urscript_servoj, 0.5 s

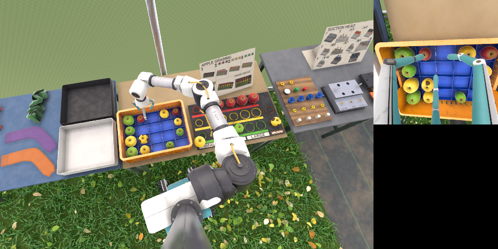R joints 75 14 -97 59 -97 68 0, 615 31 147, 6 7 -100, -68 -73 -10, 72, tips 0 -42 199, 37 21 199, -36 21 200. Torso joints 493. Base. Camera 30 -27 1252, 33 -14 -93, -39 -92 0
servoj([1.3169, 0.2377, -1.6987, 1.0324, -1.6935, 1.1879, 0.0065])
rq_move(151)
set_thumb([0.000, -0.042, 0.199])
set_index([0.037, 0.021, 0.199])
set_middle([-0.036, 0.021, 0.200])
set_torso([0.493])
set_base([0.000, 0.000, 0.0000])

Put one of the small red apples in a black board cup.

servoj([1.3043, 0.1199, -1.6892, 0.9021, -1.6921, 1.1842, -0.0183])
rq_move(150)
set_index([0.037, 0.022, 0.199])
set_middle([-0.037, 0.022, 0.200])
